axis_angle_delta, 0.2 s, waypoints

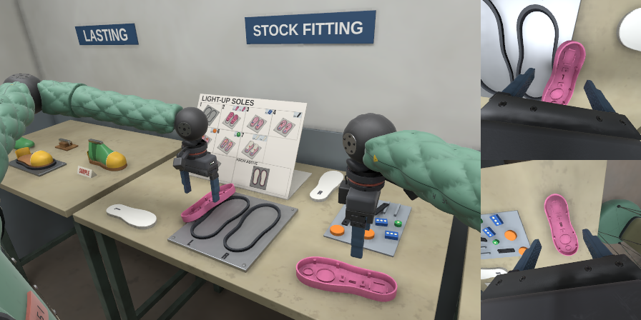R 690 -97 128, 0 0 -100, -90 -44 0, 81. L 595 363 77, -1 0 -100, -30 96 0, 97. Base. Camera 191 -419 574, 52 74 -42, 79 -60 -8

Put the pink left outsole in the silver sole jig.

right position: 0.0 0.0 0.0
left position: 0.2 2.3 -0.1; rotation: 0.08 0.06 -1.00 0.7; gripper: 10.0
base: 0.0 0.0 0.0
